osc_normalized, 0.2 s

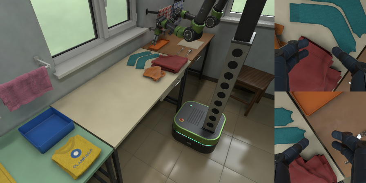R 587 -263 360, 24 -13 -96, -47 -88 0, 45, tips 0 -31 145, 12 30 147, -12 30 147. L 591 7 361, 25 12 -96, 42 -91 0, 45, tips 0 32 146, 12 -31 147, -12 -31 146. Base. Camera -169 1350 979, 46 -63 -62, -82 -57 -3

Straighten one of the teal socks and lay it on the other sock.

[0.015, 0.011, -0.006, -0.003, 0.002, 0.000, 0.29, 0.000, 0.000, 0.000, 0.000, 0.000, 0.000, 0.000, 0.000, 0.000, 0.015, 0.011, -0.009, -0.003, 0.003, 0.000, 0.29, 0.000, 0.000, 0.000, 0.000, 0.000, 0.000, 0.000, 0.000, 0.000, 0.254, 0.208, 0.000]
